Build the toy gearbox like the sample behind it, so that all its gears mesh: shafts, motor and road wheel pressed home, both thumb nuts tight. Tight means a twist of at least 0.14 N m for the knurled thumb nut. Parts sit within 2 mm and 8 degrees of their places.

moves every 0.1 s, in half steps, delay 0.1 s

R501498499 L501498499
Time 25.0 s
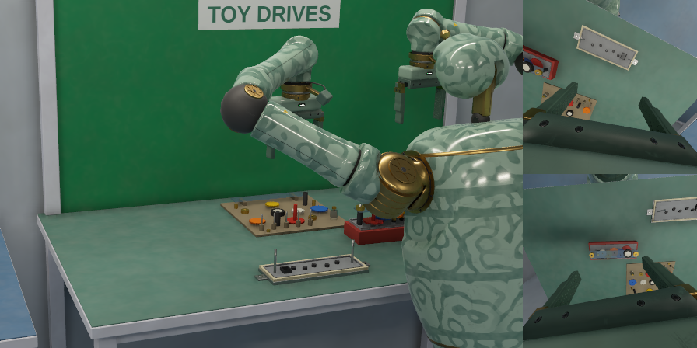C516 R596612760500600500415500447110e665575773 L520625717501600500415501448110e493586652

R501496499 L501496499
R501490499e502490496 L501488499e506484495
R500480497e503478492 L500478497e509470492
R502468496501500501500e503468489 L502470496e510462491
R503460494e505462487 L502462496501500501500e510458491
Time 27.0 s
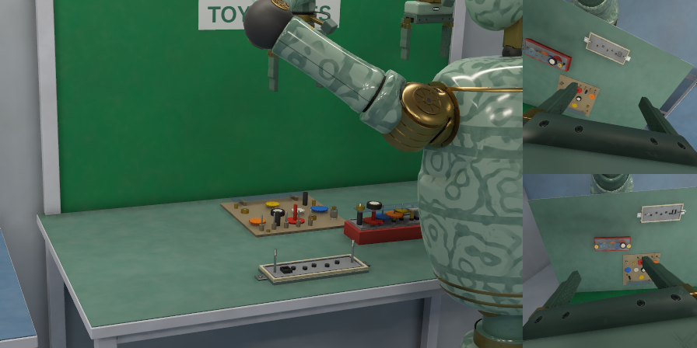C516 R596573759500600500415500447110e667534760 L520585717500600501415501447110e503543647

R500460500e499458490 L500460500e507458499
R501460499e499458490 L500458500e507458499
R500460500e500460492 L500460500e506458497
R500460500e499458493 L501460499e506458497
R500456500e499456490 L501456499e507456499
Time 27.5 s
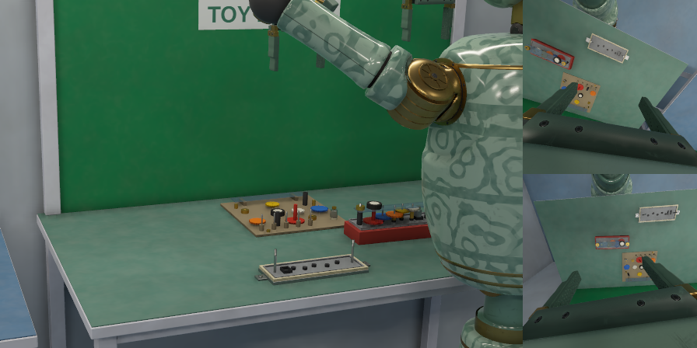C516 R596562759500600500415500447110e667523757 L520574717500600501415501447110e505531647

R500458500e499458490 L500458500e507458499
R500462500e499460493 L500462500e506460500
R500460500e499460493 L500460500e506458500
R500460500e499460493 L500460500e506458500
R501464499e499462496 L501464499e504462499
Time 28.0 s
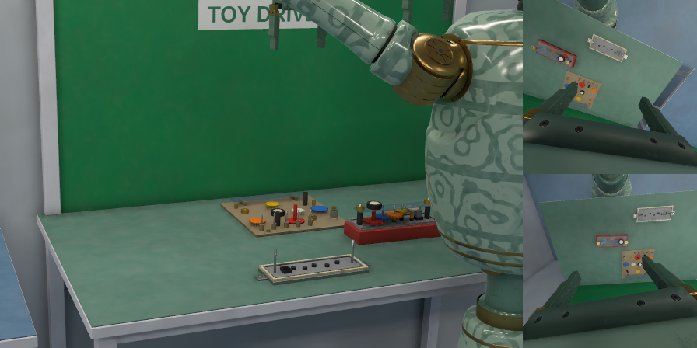C516 R596551759500600500415500447110e667512755 L520563717500600501415501447110e507520646

R501472499e500464497 L500470500499500499500e503464500
R501480501e500472500 L500480500e500472500
R500488503e500484500 L500490500e500484500
hold
R501498499499500499500
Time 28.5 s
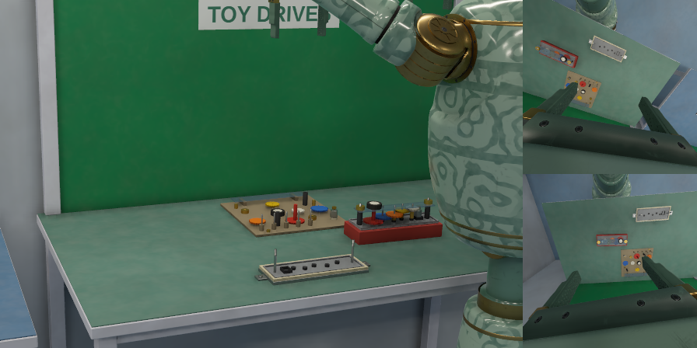C516 R596546760500600500415500447110e667506755 L520559717501600500415501447110e507514647

hold
hold
hold
B501501504
B503504512
B505507522
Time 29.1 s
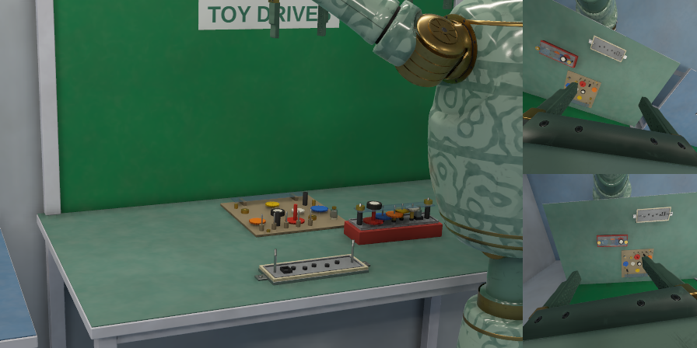C516 R595546760500600500415500447110e664506755 L519559717501600500415501447110e506514645

B507510531
B509512539
B511515547
B513517555
B515520562
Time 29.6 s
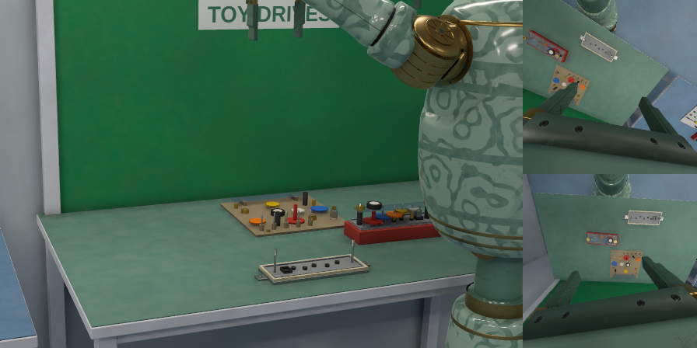C516 R572546754500600500424500435110e639506760 L503559701501600500424501435110e501514626

B516522568
B516523573
R499498496 B517524576
B518525579
B518526581
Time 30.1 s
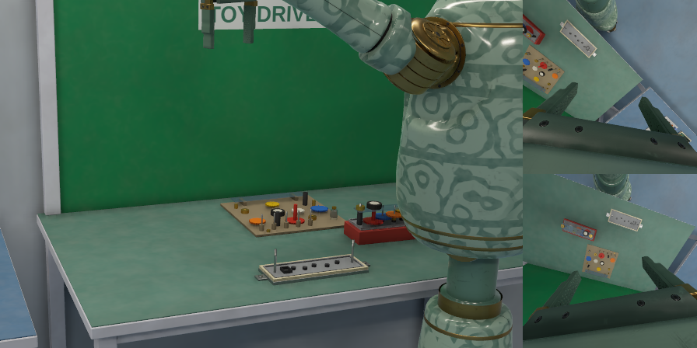C516 R532546735500600500444500417110e594506759 L480559666501600501444501417110e498514592

B518527582
B518527581
B518526580
B517524577
B516523573
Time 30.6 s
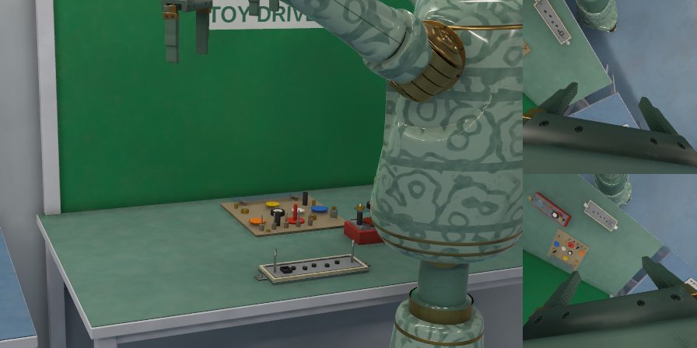C516 R495546701501600500471500404110e547506743 L466559619501600501471501404110e505514555

B515522568
B514520562
B513518556
B512515549
B510513540
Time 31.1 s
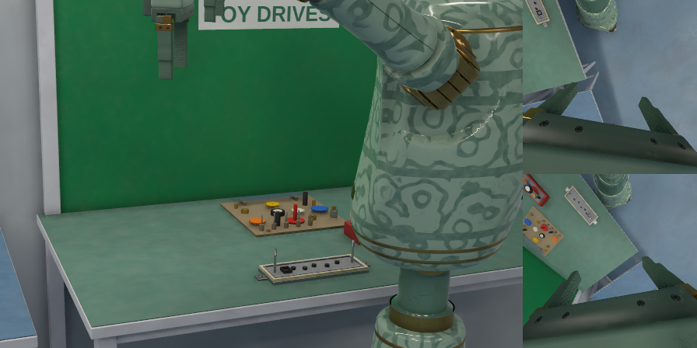C516 R474546668501600500495500400110e517506722 L466559582500600501495501400110e518514530

B507510531
B505507523
B503504514
hold
R501500504
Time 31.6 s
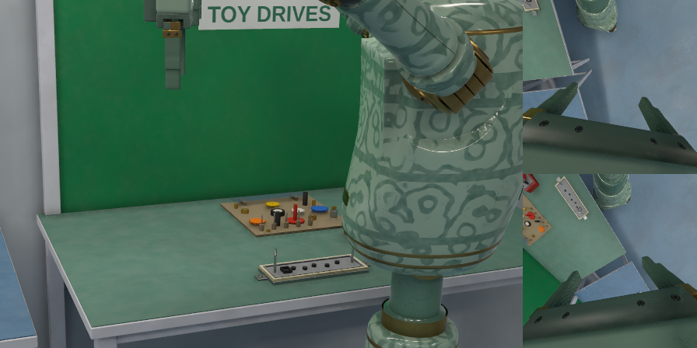C516 R469546654500600500504500400110e508506714 L468559567500600501504501400110e524514522

hold
hold
hold
hold
hold
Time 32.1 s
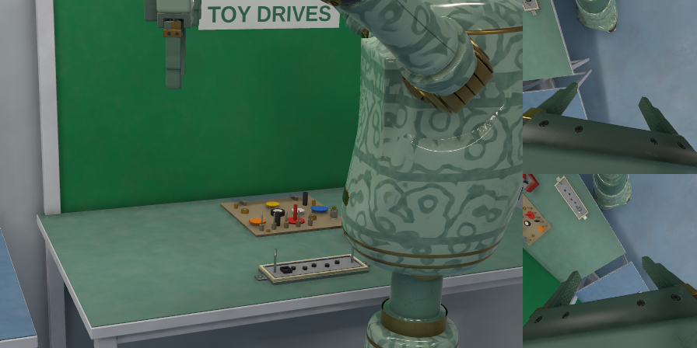C516 R469546655500600500504500400110e508506714 L468559568500600501504501400110e524514522

hold
hold
R500500497
R499504496497498500500
R495510494492498500500
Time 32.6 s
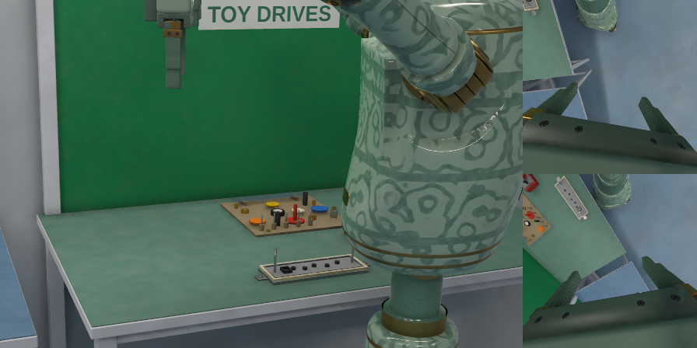C516 R468546655500600500504500400110e508506714 L468559568500600501504501400110e524514522

R492514491489498500500
R489518485486498499500
R487522480483496499500e490522512
R485524475477496499500e489524515
R486526470473498500500e486532518
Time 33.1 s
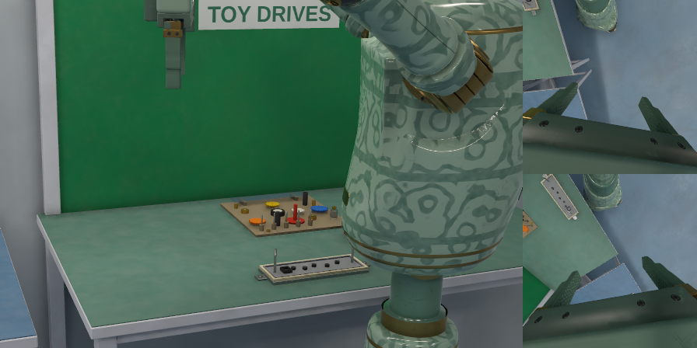C516 R465551651502599487507487401110e504512717 L468559568500600501504501400110e523514522

R486528464469500499500e484542521
R488528460463502496500e482546522
R489526453458504493500e482552522
R492522444454506488500e481562520
R501516434448510482500e482566519
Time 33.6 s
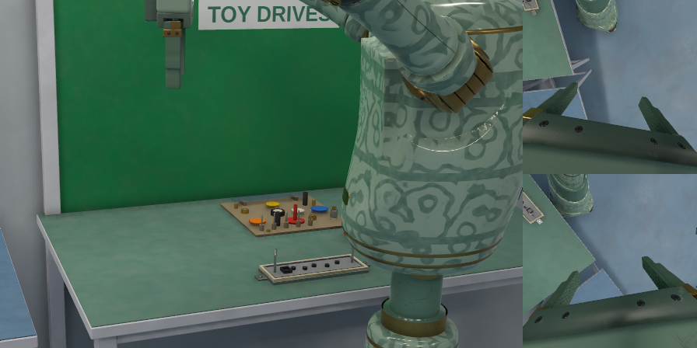C516 R462559639506589455504455411110e500525722 L468559568500600501504501400110e523514522

R513504426442516472500
R526488419438520459500
R539470418436522445500
R549450420435520429500e487588501
R551430431436516412500
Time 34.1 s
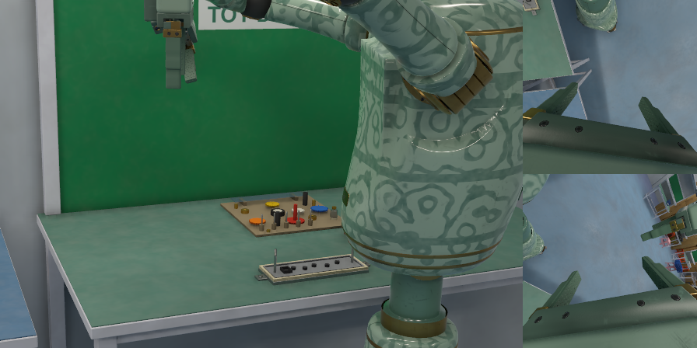C516 R468556619521548415466422448110e495547725 L468559568500600501504501400110e524514522

R546414450438512397500
R529406473441508386500
R506406500442502377500
R480416526443496373500
R455432549445490366500
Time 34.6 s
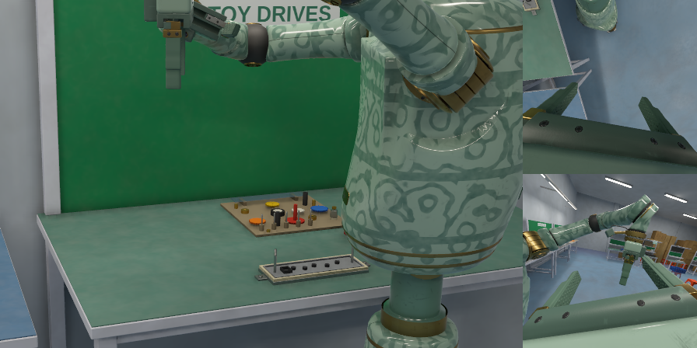C516 R475533611522472407404478483110e497574723 L468559568500600501504501400110e523514522

R433458569445482363500
R419490583444476362500
R412524594442470363500
R416558598441466364500
R426590597438462367500
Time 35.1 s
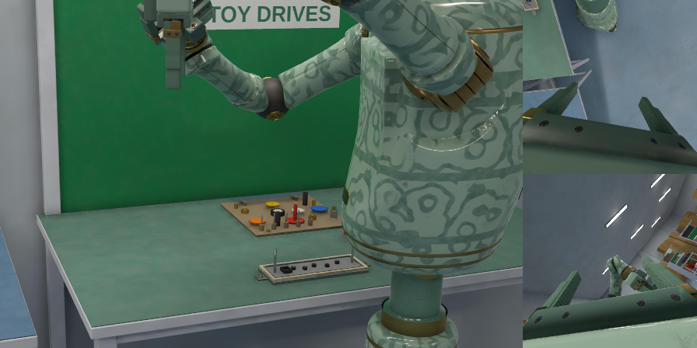C516 R454530632471434431451572452110e512602721 L468559568500600501504501400110e523514522

R439618596435460370500
R453644594436464374500
R468670595446472379500e609568495
R482684595467482390500e602548504
R495682595489492405500e584528515
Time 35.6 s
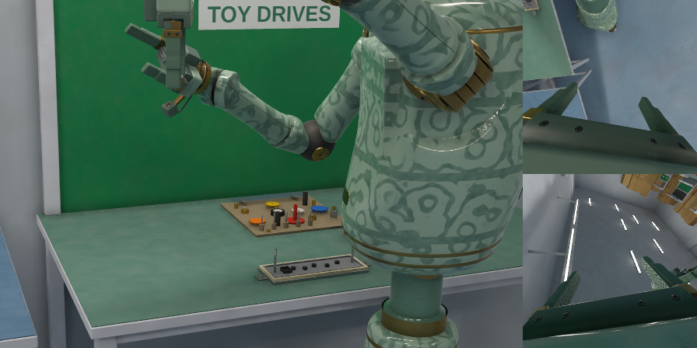C516 R440568657426467442548534419110e539621722 L468559568500600501504501400110e523514522

R506672598506500418500e567510523
R517664604519504426500e553500528
R528652610524506432500e543494532
R540638618527506437500e537490534
R554624624528508439500e533488533
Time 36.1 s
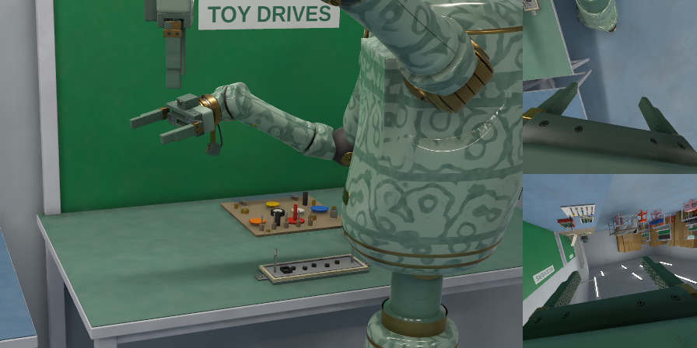C516 R444612685423530443560503420110e554621730 L468559568500600501504501400110e523514522

R565608625528508442500e530486532
R574592625526508446500e527482532
R580578622526510449500e526482531
R584562618526510452500e524482529
R586548614523510454500e520480528
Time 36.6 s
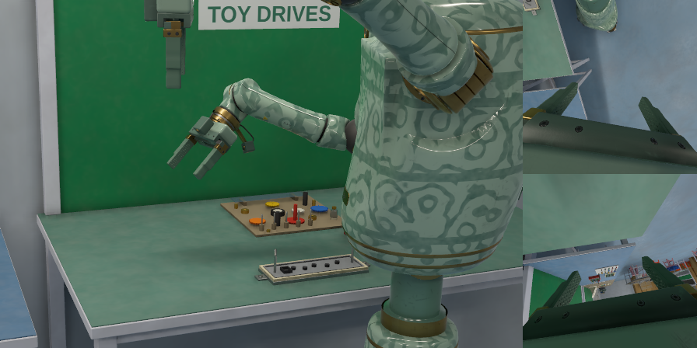C516 R462638718447575461554495416110e562617738 L468559568500600501504501400110e524514522

R583536608522508458500e519480526
R582526601521508461500e517480525
R578516594521508464500e515482522
R574508587520506468500e513482520
R569502578518506472500e513484518
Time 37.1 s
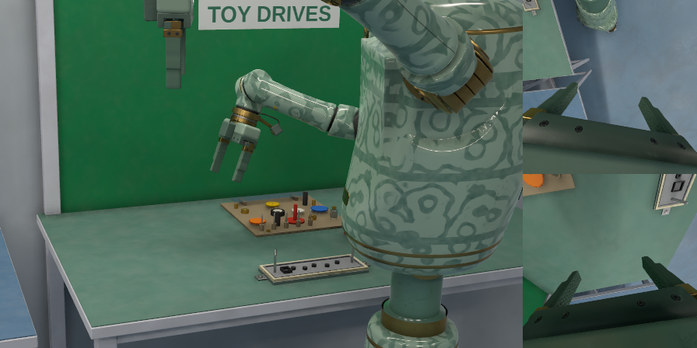C516 R484646745475595481545494411110e567612744 L468559568500600501504501400110e523514522

R562496571515506475500e512484516
R554494562515504478500e508486514
R547492554515504481500e507488513
R539492546512504484500e507490510
R531492537509502489500e505490509
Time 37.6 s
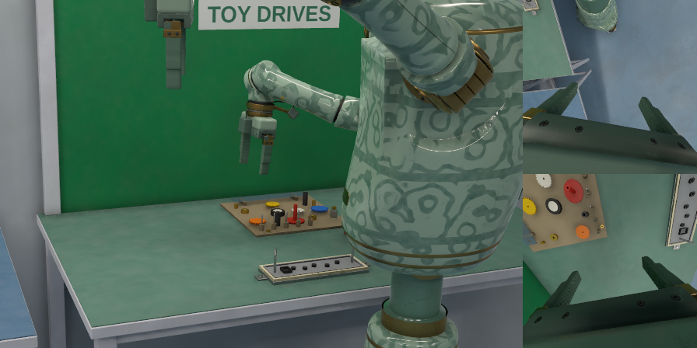C516 R499645763494600495540498409110e570609747 L468559568500600501504501400110e523514522

R524492529507502490500e504492507
R519494521505502493500e503494506
R509496510e503498503
R504498504501500499500
hold
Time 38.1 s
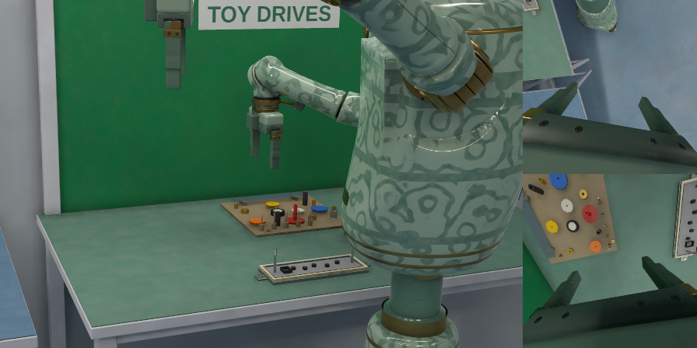C516 R504644769500600499539500408110e571608748 L468559568500600501504501400110e524514522

hold
R500512497
R500526497500500500460e500510489
R501550499500500500460
R503572500500498500460
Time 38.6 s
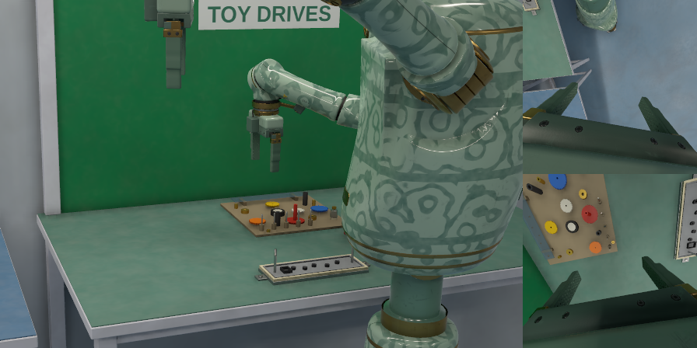C516 R504648769500600500539500408086e571610746 L468559568500600501504501400110e523514522

R501586499500498500460
R500588500500500500460
R500570500501500501486e493524469
R501548499
R501528499503498500500
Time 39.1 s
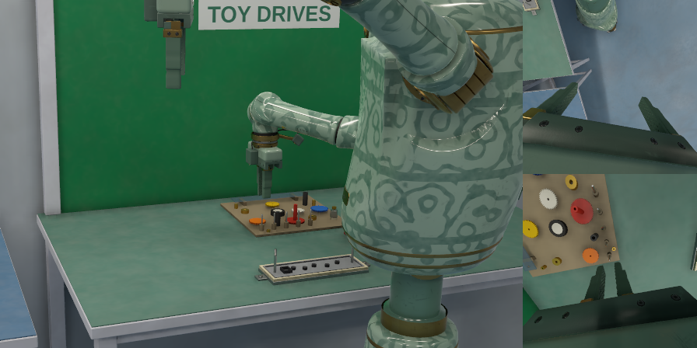C516 R504668768500600499540500408018e569618737 L468559568500600501504501400110e523514522

R501514499
R500504500500500500500
hold
hold
hold
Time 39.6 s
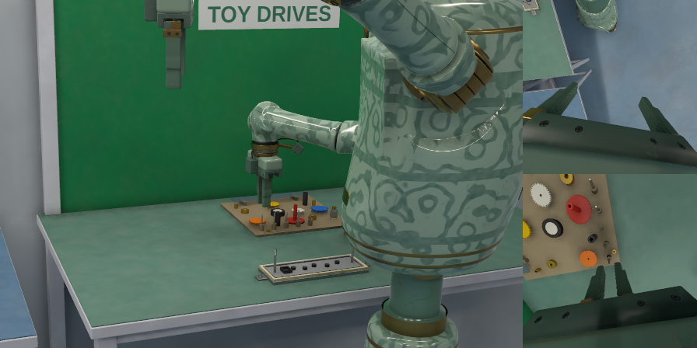C516 R504671768500600500540500409018e569618736 L468559568500600501504501400110e523514522

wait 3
R499504501
R494510503
R496522501
R497530500
R501534499
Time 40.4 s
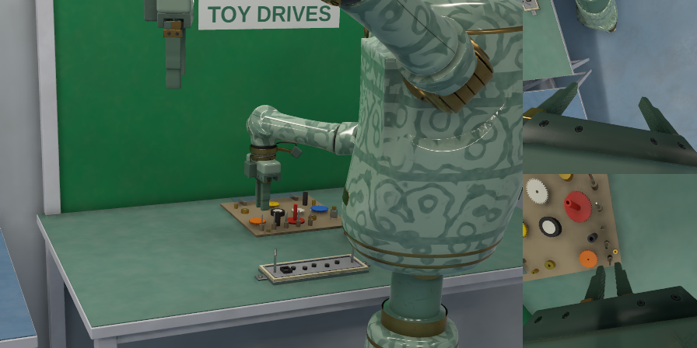C516 R503676768500600500540500409018e567618736 L468559568500600501504501400110e523514522

R501532499
R500522500
R500512500
hold
R501502499
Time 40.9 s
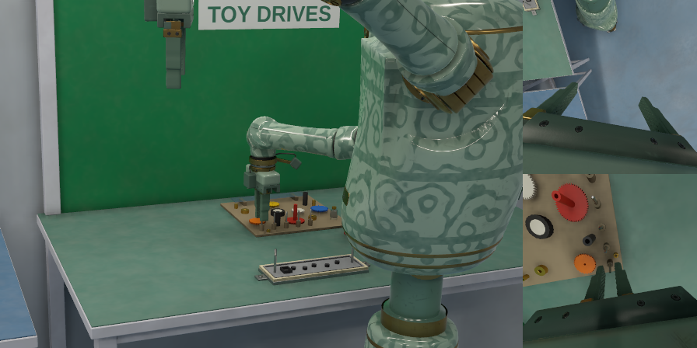C516 R503681768500600500540500409018e567619735 L468559568500600501504501400110e523514522

R501500499500500500482
hold
hold
hold
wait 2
R500480500
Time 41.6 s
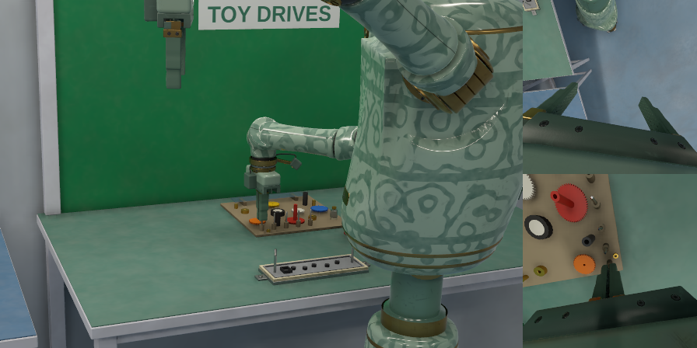C516 R503681768500600500540500409003e567619735 L468559568500600501504501400110e523514522

R501458499
R505434485
R509420465e521502497
R516432434
R524456408
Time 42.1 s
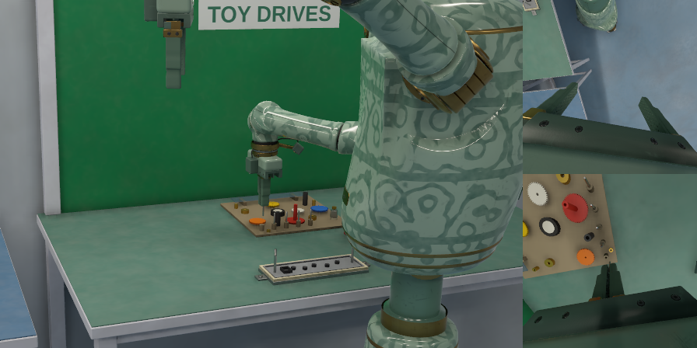C516 R504666763500600501540501408003e572619734 L468559568500600501504501400110e523514522

R529478392e544512468
R529490389e541514462
R527500388e539514456
R529506387e536514453
R529512387e535514449
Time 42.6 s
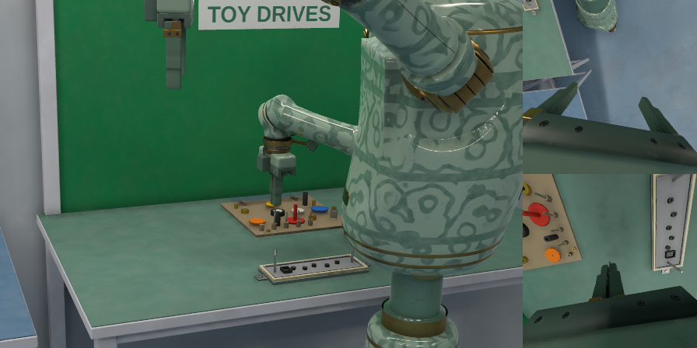C516 R512662735500600501540501409003e584623724 L468559568500600501504501400110e523514522

R527516388e532514443
R527522391e531512439
R526526401e531508445
R520530427e524504464
R510530455e516500482
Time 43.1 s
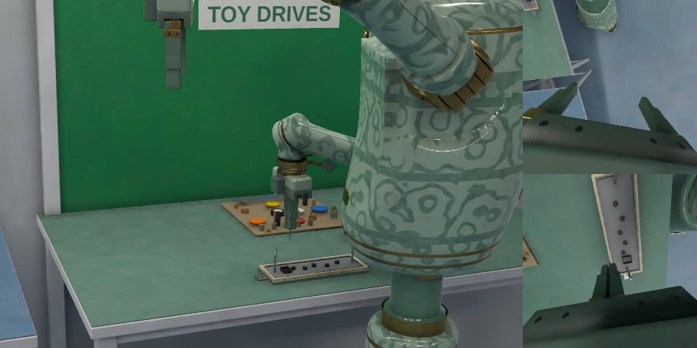C516 R520668707500600500540500408003e592625710 L468559568500600501504501400110e523514522

R505522479e510498493
R503512494e506498500
Re504500502
R500502500
hold
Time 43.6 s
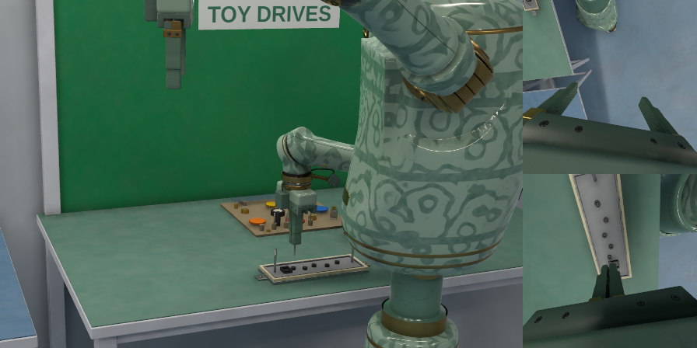C516 R521672703501600500540500408003e593625710 L468559568500600501504501400110e523514522

hold
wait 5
R500522500
R499544501
R500538503
R500520500
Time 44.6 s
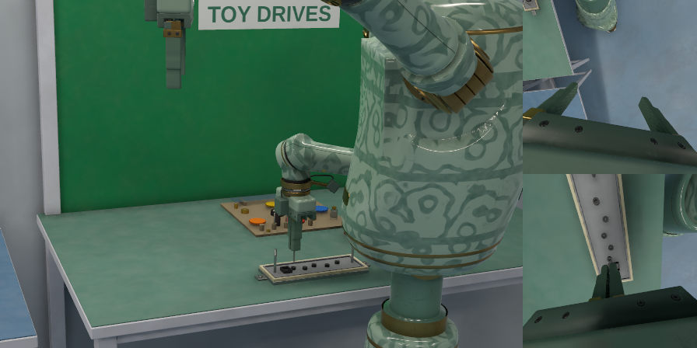C516 R521678703501600500540500408003e592625711 L468559568500600501504501400110e524514522

hold
R500502500
hold
hold
R500506500
R500514500
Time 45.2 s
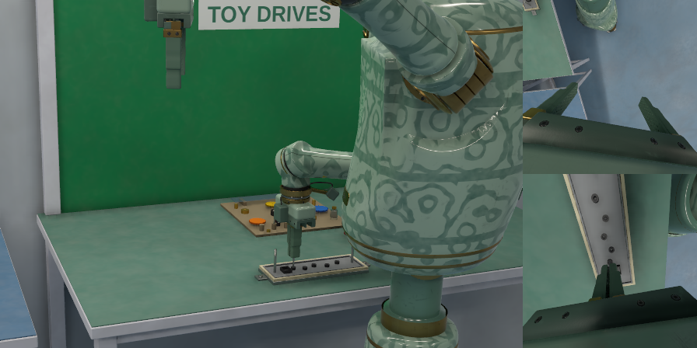C516 R521680703501600500540500408003e593624711 L468559568500600501504501400110e523514522

hold
hold
hold
R500506500500500500510
R501500499
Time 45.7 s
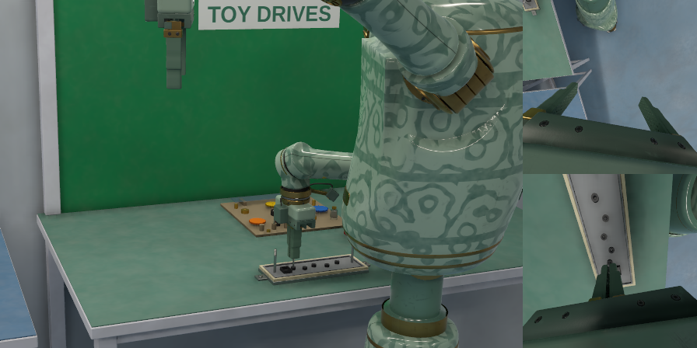C516 R521681703501600500540500409013e592624712 L468559568500600501504501400110e523514522

hold
R501496501
hold
hold
hold
R500496500
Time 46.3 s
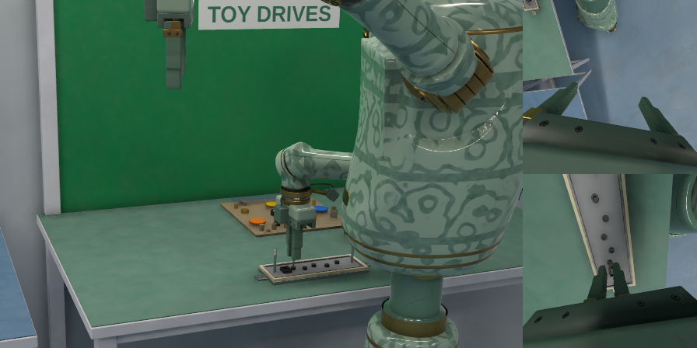C516 R521681703501600500540500409013e593624712 L468559568500600501504501400110e524514522

R500488500
R498468504
R498450515
R494444544
R491450573500500500503
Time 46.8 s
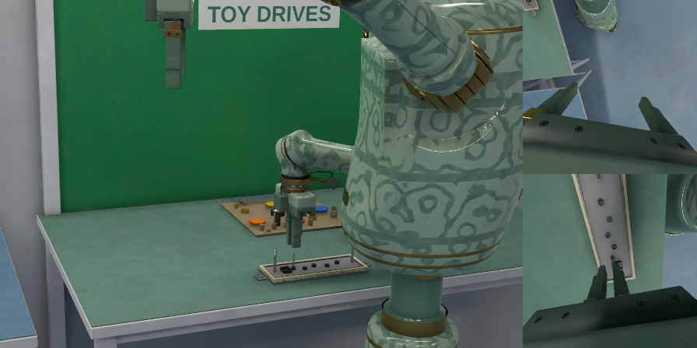C516 R520671707500600500540500409013e592624712 L468559568500600501504501400110e523514522

R489466594
R488480603e485486552
R487490604e484486547
R487494604500498500500e482486546
R486500606e481486542
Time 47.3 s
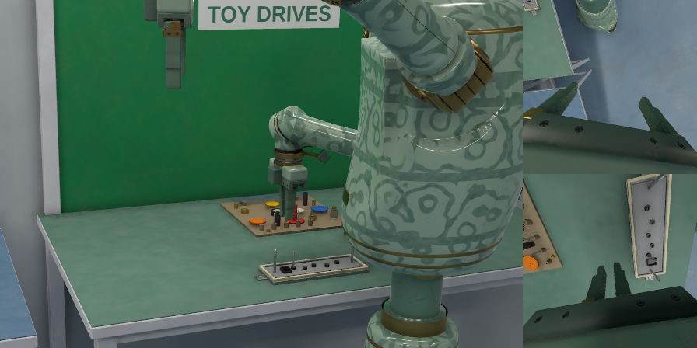C516 R516666734500600499541499409016e587621726 L468559568500600501504501400110e523514522

R487504604e477488537
R487508604501500501500e474488534
R488512603e470488533
R489518600e466490528
R490524590
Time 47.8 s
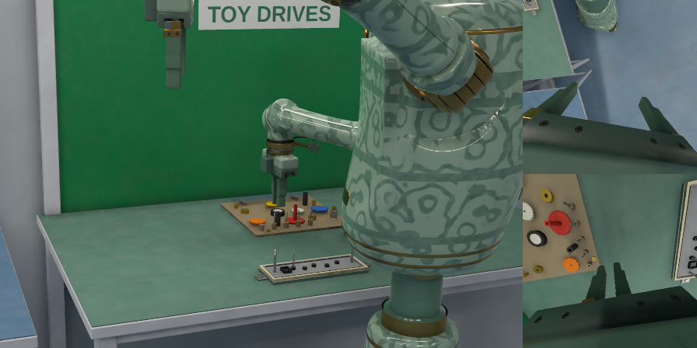C516 R512669762500600499541499409016e579618735 L468559568500600501504501400110e524514522

R493526563
R497526535
R499520514
R500512503
hold
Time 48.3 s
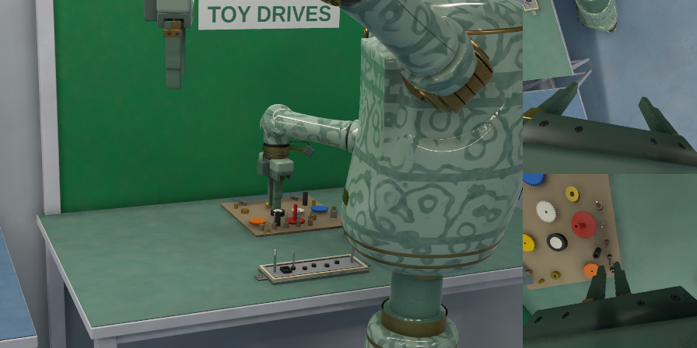C516 R511674772499600500541500409016e575617737 L468559568500600501504501400110e524514522

hold
hold
hold
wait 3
R503510500
R503520500
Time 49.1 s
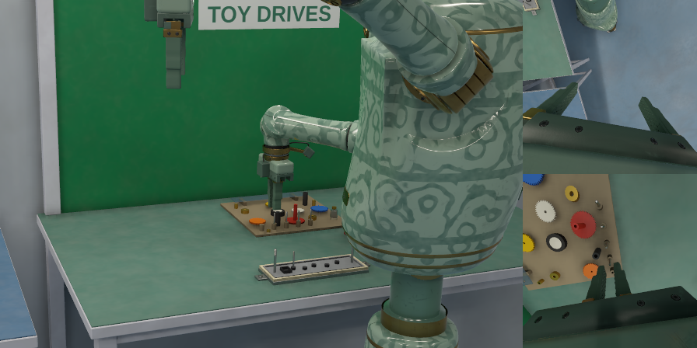C516 R511675772499600500541500409016e575617737 L468559568500600501504501400110e523514522

R500526500
R500526500
R500520500
R500512500
hold
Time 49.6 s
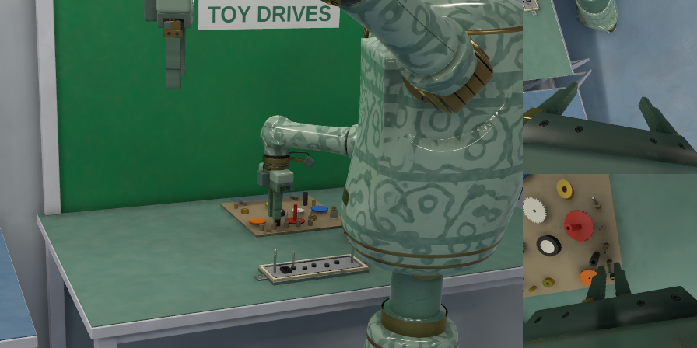C516 R511681772500600500541500409016e574618736 L468559568500600501504501400110e523514522

hold
R500500500500500500485
hold
hold
hold
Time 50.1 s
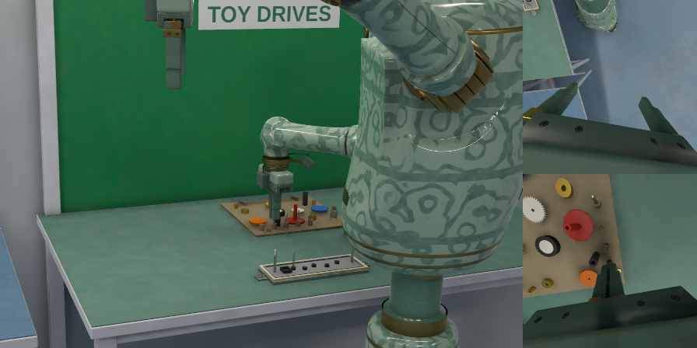C516 R511681772500600500541500409003e574618736 L468559568500600501504501400110e523514522

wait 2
R501480499
R503458497
R503436486e514496503
R507426469
R514440441
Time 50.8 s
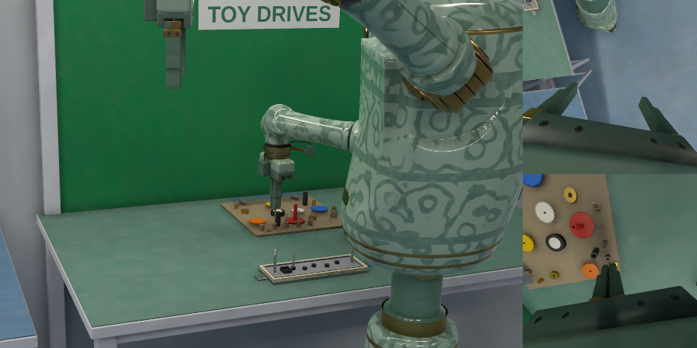C516 R512669768499600500541501409003e577617737 L468559568500600501504501400110e524514522

R519460417
R521478402e541508473
R523490398e538510465
R523498398e536510462
R523504398e533510459
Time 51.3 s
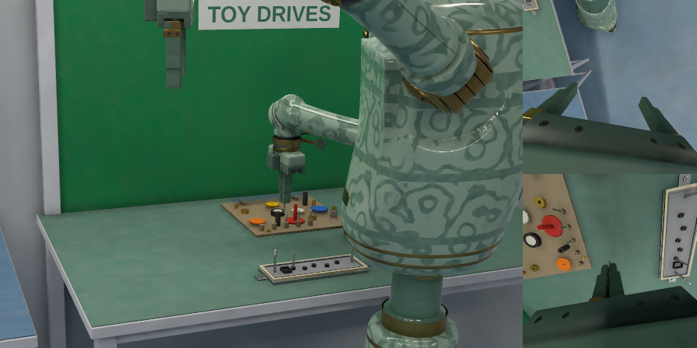C516 R518663744499600501541501409003e588618729 L468559568500600501504501400110e523514522

R524508396e532512455
R524512396e530512450
R524516399e526512446
R521518402e525512444
R521524407e524508446
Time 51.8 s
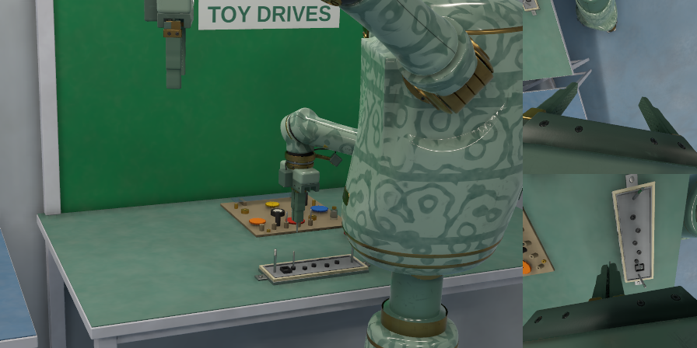C516 R524667717500600500541500409003e596622716 L468559568500600501504501400110e523514522

R519528417e522504453
R512528442e515500470
R507524469e509498486
R502518487e506498497
R502512496e503500500
